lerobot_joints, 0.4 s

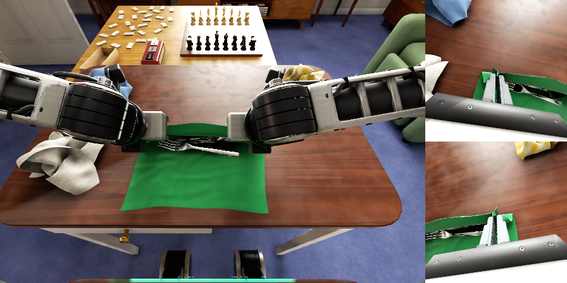R joints 81 33 -95 133 46 -94 100, 381 -82 856, 53 0 -85, 0 -100 0, 6. L joints 98 44 -113 138 48 -79 102, 383 138 856, 53 0 -85, 0 -100 0, 6. Torso joints 339. Base. Head 0 54. Camera 113 0 1202, 58 0 -81, 0 -100 0
{"right_j1.pos": 80.6, "right_j2.pos": 33.3, "right_j3.pos": -95.3, "right_j4.pos": 133.5, "right_j5.pos": 45.8, "right_j6.pos": -93.6, "right_j7.pos": 100.2, "right_grip.pos": 6, "left_j1.pos": 97.7, "left_j2.pos": 43.9, "left_j3.pos": -113.0, "left_j4.pos": 138.3, "left_j5.pos": 48.1, "left_j6.pos": -79.0, "left_j7.pos": 102.4, "left_grip.pos": 5, "t1.pos": 338.8, "forward.pos": 0.0, "left.pos": 0.0, "turn_left.pos": 0.0, "pan.pos": 0.0, "tilt.pos": 54.4}

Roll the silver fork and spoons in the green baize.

{"right_j1.pos": 77.6, "right_j2.pos": 33.0, "right_j3.pos": -99.1, "right_j4.pos": 131.7, "right_j5.pos": 40.3, "right_j6.pos": -91.2, "right_j7.pos": 101.0, "right_grip.pos": 4, "left_j1.pos": 93.8, "left_j2.pos": 42.7, "left_j3.pos": -116.2, "left_j4.pos": 136.4, "left_j5.pos": 41.9, "left_j6.pos": -77.6, "left_j7.pos": 104.5, "left_grip.pos": 4, "t1.pos": 367.3, "forward.pos": -0.1, "left.pos": 0.0, "turn_left.pos": 0.0, "pan.pos": 0.1, "tilt.pos": 54.5}
